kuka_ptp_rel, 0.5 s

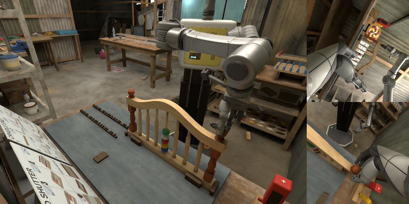R joints 95 14 -77 50 113 -91 -99, 706 49 1055, 31 -14 -94, -84 42 -34, 39, tips 14 23 134, 26 78 136, 6 78 135, -11 44 71. L joints -40 10 -5 101 143 -62 18, 260 139 834, 32 -56 77, -84 22 50, 104, tips 9 10 133, 25 -112 135, 6 -113 135, -11 -113 131. Torso joints 769. Base. Camera 1168 -89 1395, -85 -17 -49, -20 98 2

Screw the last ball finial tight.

R: PTP_REL {A1 -0.04, A2 -2.42, A3 -0.04, A4 -0.46, A5 -6.44, A6 -9.61, A7 -39.59}
R: GRIP(26.1)
R: SET_thumb({thumb_x 0.5, thumb_y 4.1, thumb_z -0.9})
R: SET_index({index_x 0.1, index_y -5.4, index_z 0.1})
R: SET_middle({middle_x 1.0, middle_y -9.2, middle_z 0.0})
L: PTP_REL {A1 0.15, A2 -0.07, A3 0.04, A4 -0.35, A5 0.00, A6 -0.16, A7 -0.10}
SET_torso({t1 1.5})
